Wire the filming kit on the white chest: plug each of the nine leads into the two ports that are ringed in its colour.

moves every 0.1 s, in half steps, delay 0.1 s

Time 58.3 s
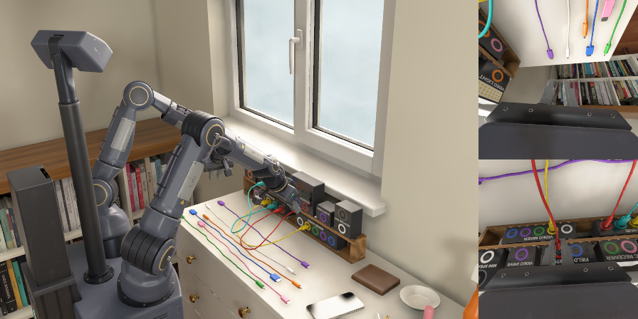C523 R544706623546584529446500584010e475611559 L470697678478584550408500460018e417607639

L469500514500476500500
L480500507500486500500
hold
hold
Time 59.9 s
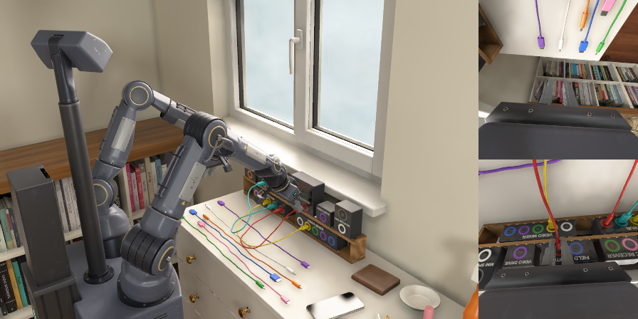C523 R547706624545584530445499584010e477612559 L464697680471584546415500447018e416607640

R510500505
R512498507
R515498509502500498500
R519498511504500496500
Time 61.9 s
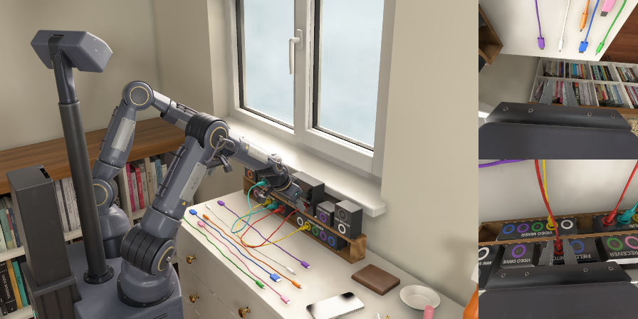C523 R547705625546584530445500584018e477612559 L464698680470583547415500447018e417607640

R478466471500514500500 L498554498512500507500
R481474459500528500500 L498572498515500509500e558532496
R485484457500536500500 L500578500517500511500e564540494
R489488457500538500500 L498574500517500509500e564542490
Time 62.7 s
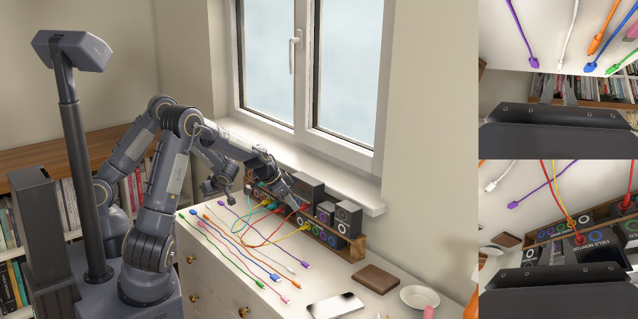C523 R542697608554584507487499599018e460605562 L464721680462571560415500447018e437620637

R491502454500540500500 L500502500
R491506454500540500500
R491508454498538500500
R491510452498538500500
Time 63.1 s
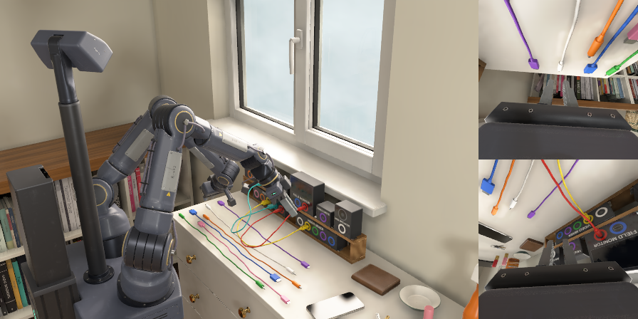C523 R540697599554584492516500599018e455606566 L464721681462571560415500447018e437620637

R491510454500538500500
R491510454500538500500
R491510454500538500500
R491508454500538500500
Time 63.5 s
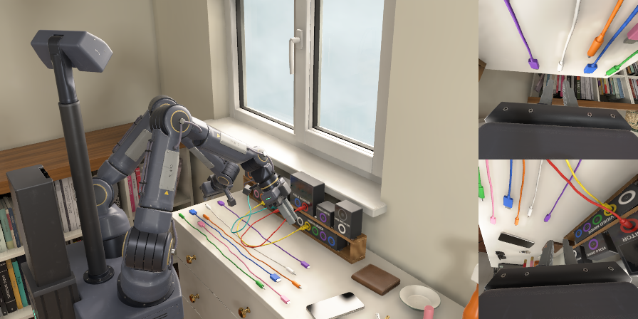C523 R538699589549584477543500590018e452608570 L464721681462571560415500447018e437620637

R489508455500538500500
R489508455500538500500
R489510455500538500500
R489512455498538500500
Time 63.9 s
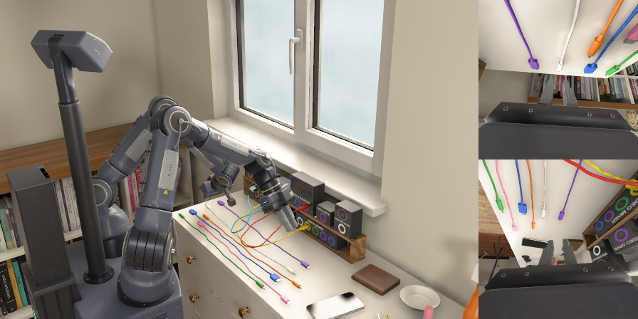C523 R536701580541584464566499575018e452610573 L464721681462571560415500447018e437620637

R489518457498538500500
R490532461500536500500
R492564470500524500500
R495590482500514500500
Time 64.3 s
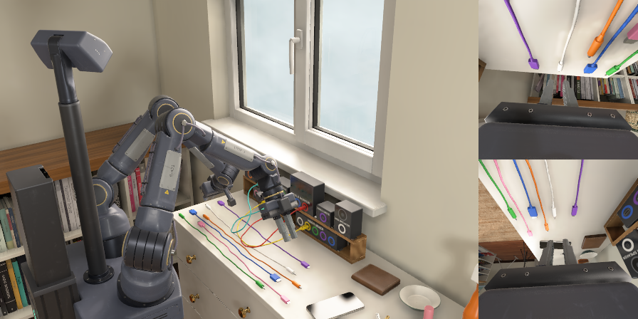C523 R535708572531584455582500557018e456615578 L464721680462571560415500447018e437620637

R498584492
R498556498
R496528500
R498510500
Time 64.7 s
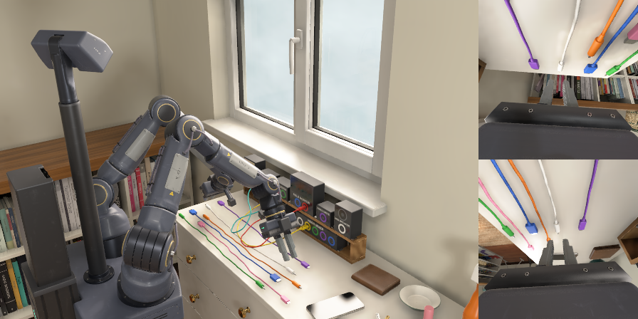C523 R535721571530584454584500555018e459621584 L464721681462571560415500447018e437620637

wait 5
R500500498
hold
hold
hold
R498514498 L498514496500506500500
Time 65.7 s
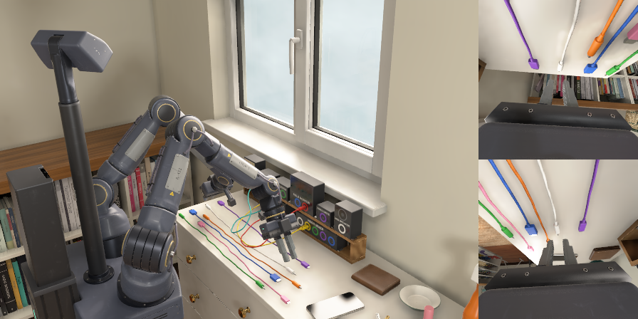C523 R535721571530584454584500555018e459621584 L464721681462571560415500447018e437620637

R498528498500498500500 L496530496500510500500
R498536500500496500500 L496538498500510500500
R498536500 L496538498
R498534498500498500500 L496532498
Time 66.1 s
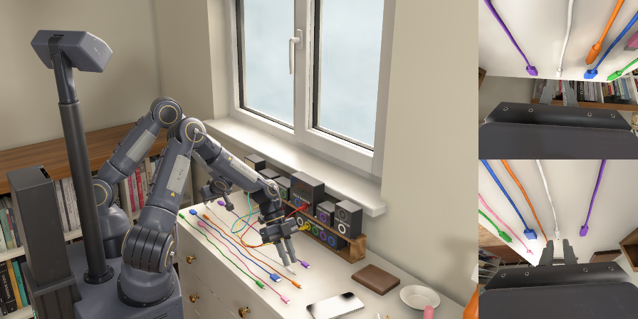C523 R535726572531584455583500556018e461625587 L464726680466571562412500452018e440622636

R498530498500498500500 L498526498
R498518500 L500516498
R498506500
L500504498500502498503
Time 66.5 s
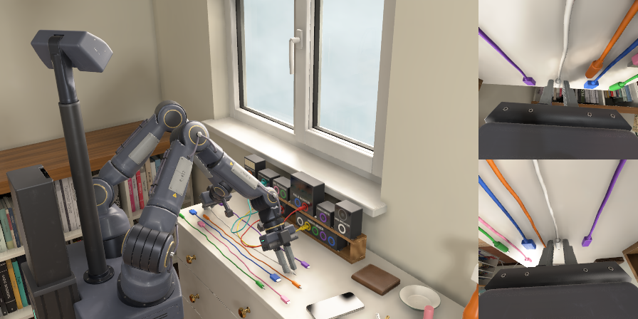C523 R534731571531584455582500557018e462627588 L463730680466570562412500452018e442624636

R500504498502500500482 L500504498500502498482
hold
L498504498
hold
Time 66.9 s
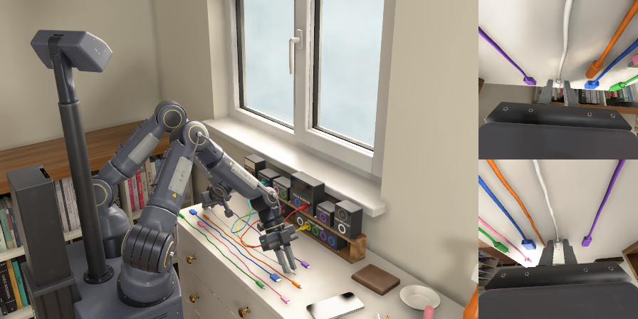C523 R534731571531584455582500557018e462627588 L464730680467571563412500453021e442624636

hold
hold
hold
R500502500
